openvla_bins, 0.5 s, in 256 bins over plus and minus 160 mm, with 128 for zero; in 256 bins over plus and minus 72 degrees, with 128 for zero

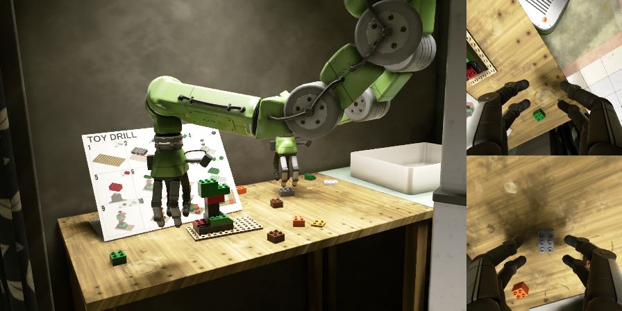R 178 81 1436, 4 98 20, 15 19 -97, 64, tips 18 -40 147, 18 40 147, -18 39 146, -18 -40 146. L -130 131 922, 4 98 20, -14 21 -97, 48, tips 18 32 146, 18 -32 147, -18 -31 147, -18 31 146. Base. Camera 427, -4 -98 -20

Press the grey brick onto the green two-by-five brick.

128 132 128 128 128 128 104 128 134 128 128 122 128 128 124 129 128 134 129 128 128 128 128 128 128 97 128 128 128 128 128 128 128 128 128 128 128 128 128 128 128
